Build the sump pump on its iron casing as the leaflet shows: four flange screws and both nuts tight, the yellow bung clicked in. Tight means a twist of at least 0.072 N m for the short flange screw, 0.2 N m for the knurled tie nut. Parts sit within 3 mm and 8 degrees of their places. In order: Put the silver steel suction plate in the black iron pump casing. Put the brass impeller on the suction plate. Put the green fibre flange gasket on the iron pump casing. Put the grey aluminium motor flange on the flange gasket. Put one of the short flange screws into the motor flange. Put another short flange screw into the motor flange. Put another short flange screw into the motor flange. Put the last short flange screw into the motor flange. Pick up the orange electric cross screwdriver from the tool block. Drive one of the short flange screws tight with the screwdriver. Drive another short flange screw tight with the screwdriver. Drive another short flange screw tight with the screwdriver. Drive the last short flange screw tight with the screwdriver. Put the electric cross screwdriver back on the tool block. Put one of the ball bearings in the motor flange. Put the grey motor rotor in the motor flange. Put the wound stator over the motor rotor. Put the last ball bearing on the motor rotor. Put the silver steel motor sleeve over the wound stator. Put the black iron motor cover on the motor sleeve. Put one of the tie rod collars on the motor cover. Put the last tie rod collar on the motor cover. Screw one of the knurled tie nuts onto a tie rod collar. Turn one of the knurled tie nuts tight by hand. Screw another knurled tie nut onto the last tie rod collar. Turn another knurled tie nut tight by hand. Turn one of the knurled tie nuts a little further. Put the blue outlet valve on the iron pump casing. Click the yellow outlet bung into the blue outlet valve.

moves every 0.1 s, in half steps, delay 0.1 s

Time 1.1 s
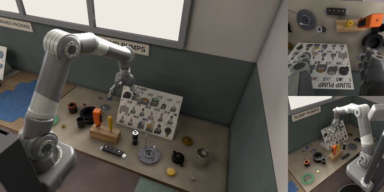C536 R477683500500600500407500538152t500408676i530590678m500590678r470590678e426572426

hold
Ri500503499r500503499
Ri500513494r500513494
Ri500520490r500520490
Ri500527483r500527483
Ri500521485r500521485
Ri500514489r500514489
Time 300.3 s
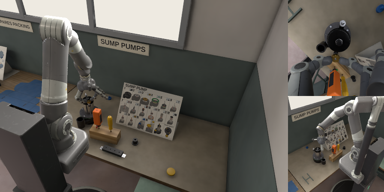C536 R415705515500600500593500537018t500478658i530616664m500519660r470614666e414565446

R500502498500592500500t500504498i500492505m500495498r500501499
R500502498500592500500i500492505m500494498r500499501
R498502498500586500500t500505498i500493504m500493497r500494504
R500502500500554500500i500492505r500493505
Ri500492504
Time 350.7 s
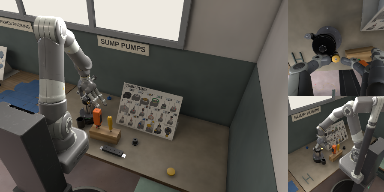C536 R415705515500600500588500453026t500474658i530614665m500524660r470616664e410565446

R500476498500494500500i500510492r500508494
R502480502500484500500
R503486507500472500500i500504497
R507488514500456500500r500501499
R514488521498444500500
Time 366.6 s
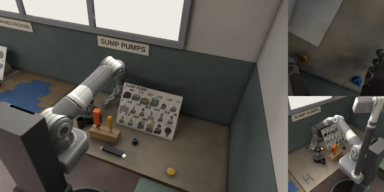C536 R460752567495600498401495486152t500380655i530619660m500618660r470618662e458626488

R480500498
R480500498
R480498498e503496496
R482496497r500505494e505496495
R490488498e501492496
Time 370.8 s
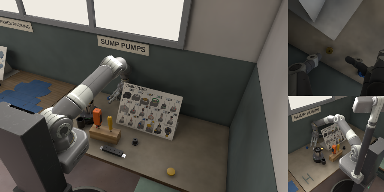C536 R472743571499600500402499480066t500445676i530625657m500533662r470619662e460626486

R522506494t500512493m500490498
R518506493t500512488m500494499
R511508496t500512485m500495500
R506510499t500512488
R502510500t500509493
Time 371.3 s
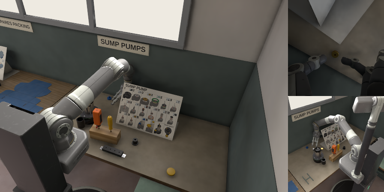C536 R477746570499600499402499481037t500464661i530625657m500524660r470619662e462628486

R500508500t500507497
Rt500505500
Rt500505501
Rt500504500m500498499r500505495
Rt500505499i500497503m500495498r500503498
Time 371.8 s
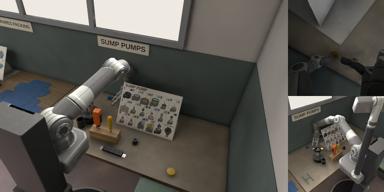C536 R477747570500600499402499480027t500473658i530625657m500523660r470619662e462628486

Rt500502500i500500499m500501500r500506495
Ri500501499m500502501r500505496
R500502500i500502498r500503497
R500510500502498498500
R502520500
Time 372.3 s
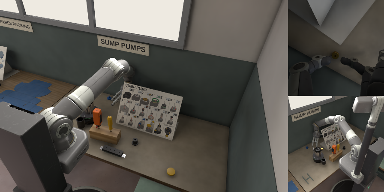C536 R477748570500600500402500480025t500475658i530625657m500523660r470624658e462628486

R500522498r500501499
R500518500
R500510500
hold
hold
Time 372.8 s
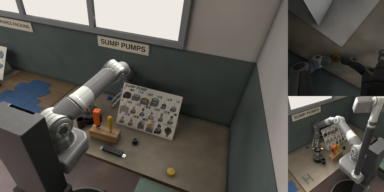C536 R477751570500600500402500480025t500475658i530625657m500523660r470624657e462631487

Rt500504500m500496500
Rt500505500m500495500
Rm500495500
Rt500499500m500495500
Rt500500499i500499501m500497498r500499501
Rt500502498i500494505m500495497r500495504
Ri500493506r500493506
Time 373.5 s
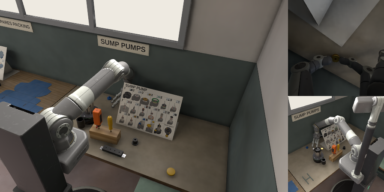C536 R477751570500600501402500480018t500477658i530624657m500518660r470624657e462631487

Rt500504498i500492506m500496498r500492506
Rt500505498i500492506m500495498r500492506
Ri500492506m500494498r500492506
Rt500506497i500492505m500493497r500492505
R498500500i500492505m500492497r500492505
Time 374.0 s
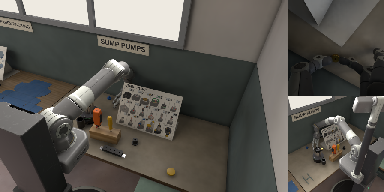C536 R477751570500600501402500480018t500477658i530612667m500519660r470612667e462631487

R491492502i500492505r500492505
R480484506i500492505r500492505
R453482513500498500500i500492505r500492505
R424482515i500493503r500493503
R403470517500494500500
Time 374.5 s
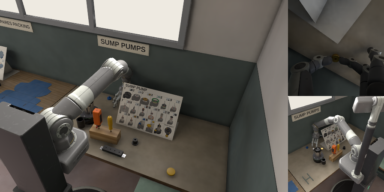C536 R469748572500600501402500479018t500477658i530600674m500519660r470600674e458627488

R393458514500490500500
R391446505500490500500i500498501r500498501e461452502
R394440497500490500500e464448497
R400432488498488500500e463442491
R406426481498488502500
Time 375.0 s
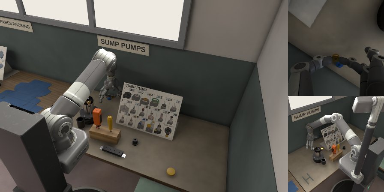C536 R440735574501600501405501470018t500477658i530595676m500519660r470595676e447612488

R409422474500488502500
R415422465500486500500
R421420456498486500500
R427420447498486502500
R438424433498486502500
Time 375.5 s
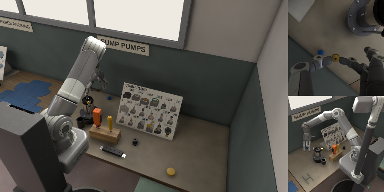C536 R416713564501600501409501458018t500477658i530595676m500519660r470595676e438593479

R448432422498486502500
R461446419498486502500
R474464424498488502500
R488482436498490502500
R498494451498492502500
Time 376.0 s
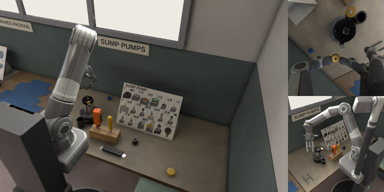C536 R404698543500600501415501447018t500477658i530595676m500519660r470595676e434577462

R501506474498494502500
R502514490
R500512498
hold
hold
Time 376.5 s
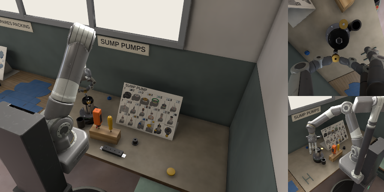C536 R404700538500600500417500444018t500477658i530595676m500519660r470595676e435577460

hold
R500504502
R500508502502500498500
R500510500
R500508498
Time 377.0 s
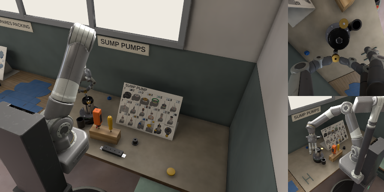C536 R404701538500600501417501444018t500477658i530595676m500519660r470595676e434577461

R502510498
R502510500
R500510500
R500508500
R500506500
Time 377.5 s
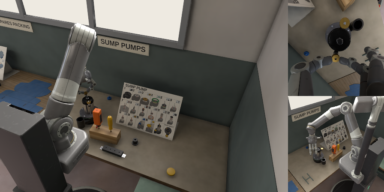C536 R404704538500600501417501444018t500477658i530595676m500519661r470595676e435578462

R500504500
hold
R500502500
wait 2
R500502500500546500500
R498502500500590500500
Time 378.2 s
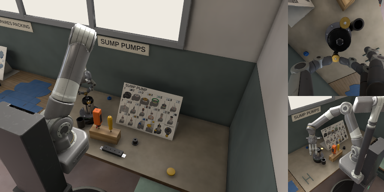C536 R404704538500600501414501448018t500477658i530595676m500519660r470595676e434578463

R498502502500602500500
R500502502500604500500
R500502502500604500500
R500502502500604500500e477496502
R500502502500606500500
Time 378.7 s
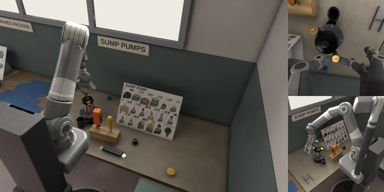C536 R404704538501600500410501543018t500477658i530595676m500518660r470595676e426575463

R502502500500608500500
R502502500500608500500
R502502500500610500500
R502502500500610500500
R502502500500610500500
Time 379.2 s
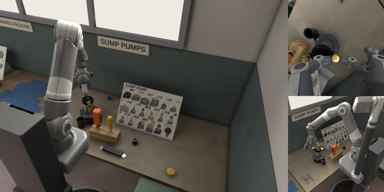C536 R405704538501600499492501600018t500477658i530595676m500518660r470595676e418574463

R502502500500610500500
R502502500500608500500
R502502498500608500500
R500502498500608500500
R500502498500608500500
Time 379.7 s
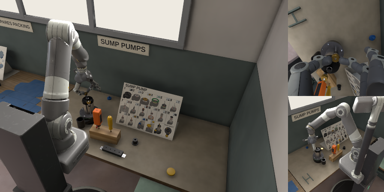C536 R405705538499600499583501556018t500477658i530595676m500518660r470595676e411573462

R500502498500608500500
R500502498498608500500
R500502498498606500500e480502500
R500502498500576500500
R500502500500530500500
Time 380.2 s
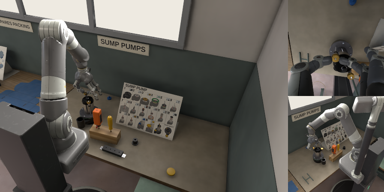C536 R405705538499600499591501459018t500477658i530595676m500518660r470595676e405573462

R500502500
hold
hold
Rt500505498m500494497
R500504500500490500500t500502499m500498499
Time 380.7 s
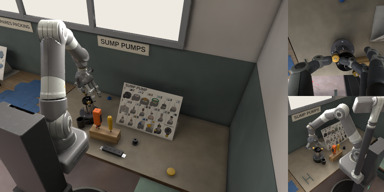C536 R405705538499600499588501453018t500477658i530595676m500518660r470595676e405573462

R500504500500454500500t500499500m500501500
R500504500500416500500t500498500m500502500
R500502502500398500500t500497500m500503500
R500500502500394500500
R500500502500394500500t500499500m500501500
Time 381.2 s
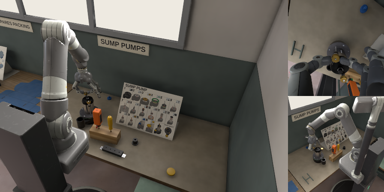C536 R405705538500600499597501526023t500475658i530595676m500521660r470595676e409573462

R500500502500394500500i500511494m500501500r500511494
R500500500500396500500t500501500i500519489r500519489
R500500500500396500500i500520488r500520488
R498500500500396502500i500518488r500518488
R498498500500396502500
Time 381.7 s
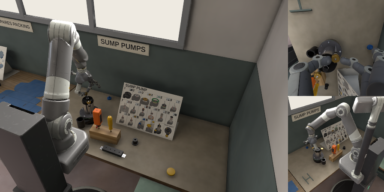C536 R405705538501600499528501596023t500475658i530616664m500522660r470616664e416574463

R500498500500396500500i500507494r500507494e533504500
R500500500500396500500i500504496r500504496
R500502500500396500500
R498502498500396500500
R498500498500396500500
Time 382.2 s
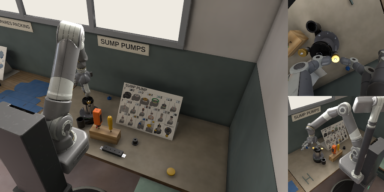C536 R404705538501600500433501574023t500476658i530624657m500522660r470624657e424575463

R500500500500398500500
R500500500500396500500
R500500498500396500500
R500500498500396500500
R500500498500396500500
